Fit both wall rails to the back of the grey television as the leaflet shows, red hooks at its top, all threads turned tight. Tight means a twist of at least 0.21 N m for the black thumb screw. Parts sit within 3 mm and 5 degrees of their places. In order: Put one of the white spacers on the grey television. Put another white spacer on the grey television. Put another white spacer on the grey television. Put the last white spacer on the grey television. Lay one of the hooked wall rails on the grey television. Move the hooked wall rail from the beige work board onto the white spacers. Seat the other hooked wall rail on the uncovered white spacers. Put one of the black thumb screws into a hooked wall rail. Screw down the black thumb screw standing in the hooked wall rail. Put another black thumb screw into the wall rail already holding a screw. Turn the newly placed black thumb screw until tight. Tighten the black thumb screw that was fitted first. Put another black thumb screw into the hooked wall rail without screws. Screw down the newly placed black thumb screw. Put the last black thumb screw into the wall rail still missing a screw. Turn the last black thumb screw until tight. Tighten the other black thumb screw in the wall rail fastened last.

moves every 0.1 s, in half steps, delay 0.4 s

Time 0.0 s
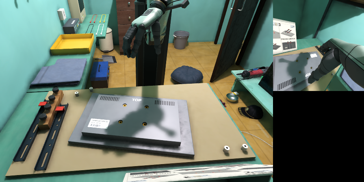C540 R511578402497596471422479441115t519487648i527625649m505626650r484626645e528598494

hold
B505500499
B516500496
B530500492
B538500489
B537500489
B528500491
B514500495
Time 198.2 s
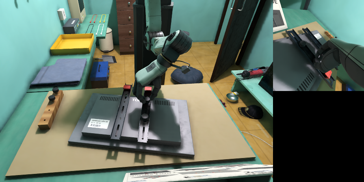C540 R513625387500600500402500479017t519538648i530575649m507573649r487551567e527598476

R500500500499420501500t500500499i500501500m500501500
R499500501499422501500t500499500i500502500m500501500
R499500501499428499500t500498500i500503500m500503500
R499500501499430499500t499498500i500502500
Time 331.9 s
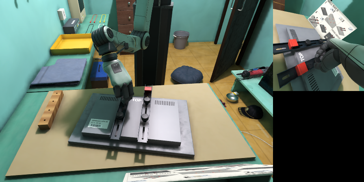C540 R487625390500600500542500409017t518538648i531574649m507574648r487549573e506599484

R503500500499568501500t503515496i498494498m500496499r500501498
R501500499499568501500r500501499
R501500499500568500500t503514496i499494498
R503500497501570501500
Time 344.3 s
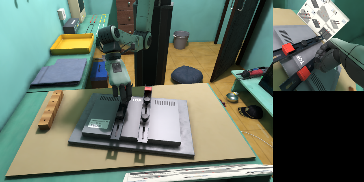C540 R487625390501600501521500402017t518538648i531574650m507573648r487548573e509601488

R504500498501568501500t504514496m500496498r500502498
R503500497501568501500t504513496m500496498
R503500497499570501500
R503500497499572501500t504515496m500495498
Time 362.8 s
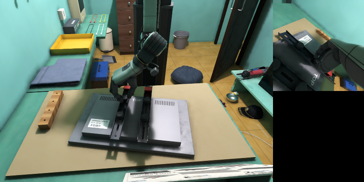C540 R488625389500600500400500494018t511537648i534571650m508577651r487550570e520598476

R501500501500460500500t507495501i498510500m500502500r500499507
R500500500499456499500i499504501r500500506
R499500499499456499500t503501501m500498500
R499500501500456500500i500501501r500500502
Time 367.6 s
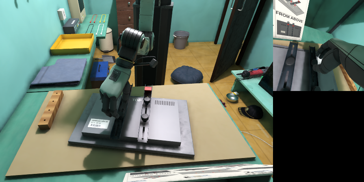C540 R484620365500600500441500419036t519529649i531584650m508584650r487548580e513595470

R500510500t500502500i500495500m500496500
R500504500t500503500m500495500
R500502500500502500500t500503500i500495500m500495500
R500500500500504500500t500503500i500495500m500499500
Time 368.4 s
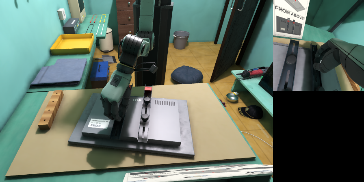C540 R485625365500600500440500420021t520535648i531575650m508575650r487548580e513596472

R501500499501570501500t504529490i497485495m499484493
R501500499501570501500t505529489i497485494m499483492r500500496
R500498500500570500500t506529489r500500497
R500500500500570500500t507531488i497484494m499482492r500500497
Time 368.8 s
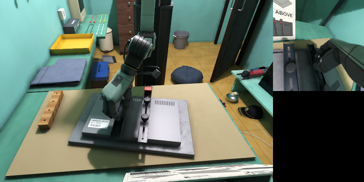C540 R485625365501600500419500441019t519537648i531574650m508575650r487548579e515595469

R500498500501568501500t507532487r500500497
R500498503501544501500t508532487r500501497
R500498503500516500500t509532487r500501497
Rm498481491r500501497
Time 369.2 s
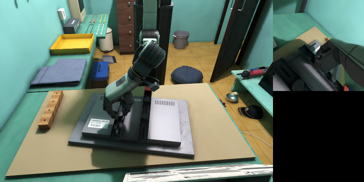C540 R485625365500600499400500491016t517538648i531572649m508575650r487548574e518589457

hold
Rt508526491i498488495m499485493r500501499
R500500503501496499500t503510497i499495498m501495498
R500500503501492499500t500499500i499500500m501501500r500500501
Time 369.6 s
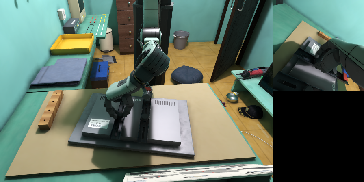C540 R485625364499600500402499517016t516538648i531572649m508575650r487549570e518583449

R500500503500488500500i499500500m501501500
R500500503500488500500t499499500i499500500m501501500r500499501
R501500501500484500500i500500499m501501500
R500500500499478499500t499498500i500502500m500503500
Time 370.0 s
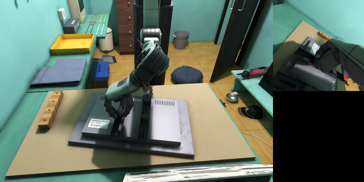C540 R485625365500600500401500515017t516538648i532573649m507575650r487550569e518584449

R500500500499470499500t501495500i500505500m500506500r500499503
R500500500500466500500t502495500i499506500r500499506
R500500500500460500500t503497501i499504500m500502500r500499507
R499500501500456500500r500500506
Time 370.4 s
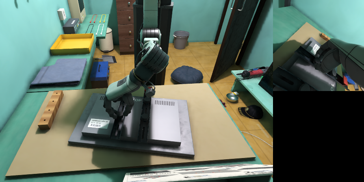C540 R485625365500600500400500505021t516536648i531576650m509577650r487549570e518585451

R499500501499454499500
R500500500499454499500t501502500m500498500r500500502
R500500500499458501500t501506500i500496500m500495500
R500500500499466501500m500495500r500500501
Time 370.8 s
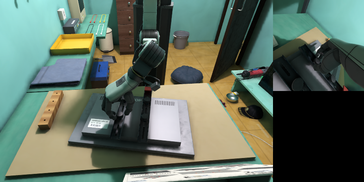C540 R485625365500600501403500477032t518531648i530581650m508582650r487548576e518590458

R500500500499482499500t500505500i500496500m500494500
Rt500499500i500496500m500494500
R500500500500502500500i500496500m500500499
R500500500500506500500i500496500
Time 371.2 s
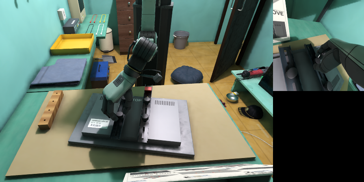C540 R485625365499600500416500446025t519534649i530579650m508578650r487548579e516594466

R501500501500528500500t501506498i500498499m500495498
R501500501500554500500t502518495i499493498m499489497r500500497
R501502499500566500500t502523493i498490497m499487496r500500496
R501500499501568501500t503525492i498488496m499486495
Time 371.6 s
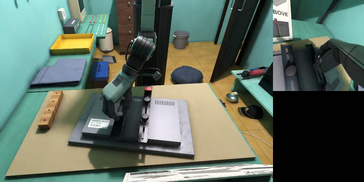C540 R485625365500600500418500443022t519534649i530575650m508576650r487548580e516594467

R500500500501568501500t506528490i498488495m499484493r500500496
R500500500501564499500t509530489i498487495m499482492
R500498503501542499500t511533487i497486495m499480491r500500497
Rt513533487r500501497
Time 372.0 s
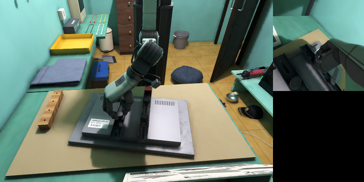C540 R485625365500600499402500480017t516538648i531573650m508575650r487548576e517591460

Rr500501497
Rr500501497
Rt511527491i497489496m498483493
R500500503500498500500t504511498i499496499m499493498r500500501
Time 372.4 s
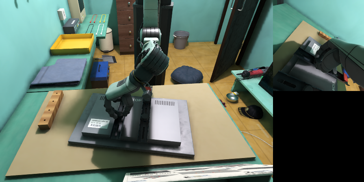C540 R485625365500600500401500517016t513539647i531572649m509575650r487548573e518584449

R500500503500492500500t500499500i500501500m501500500
R500500503500490500500m501501500
R500500503500488500500
R500500500500484500500t500500499i500500499m500501500
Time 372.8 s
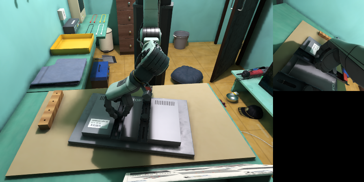C540 R485625365500600500401500516016t514538648i531572649m508575650r487550569e518583448

R500500500500478500500t500498500i500502500m500503500
R500500500500472500500t501494500i499506500m500506499r500499502
R500500500499466499500t504495500i499507500m499505499r500499505
R500500500499460499500t504497501i499504501m499502500r500499506
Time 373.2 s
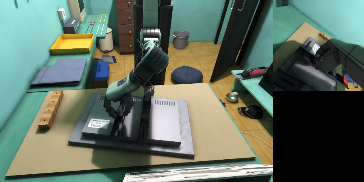C540 R485625365500600500400500508020t514536648i532575650m509577651r487549571e518585451

R499500501500456500500t503500501r500500505
R499500501500454500500t502500501m500499500r500500504
R500500500500454500500t502502500i500498499m500498499
R500500500499460499500t501505500i500495500m500495500
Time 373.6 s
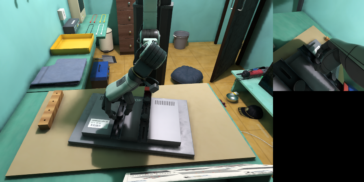C540 R485625365500600500401500485031t516531648i531581649m509582650r487548575e518588456

R500500500497466500500t501505500i500495500m500495500
R500500500499480501500t500504500i500495500m500495500
R499500501500496500500t500499500i500494500m500495500
Rt500499500i500499500m500495500
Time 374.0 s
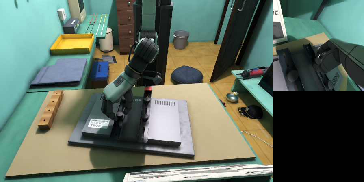C540 R485625365500600501412500452029t519532649i531580650m508581650r487548579e517593464

R500500500500506500500t501512497i499495498m500495498r500500499
R501500501500530500500t503527492i498489496m499491495r500500497
R503500500500554500500t503530489i498487495m499489494r500500496
R501500499500566500500t504525491i498488496m499489495r500500496
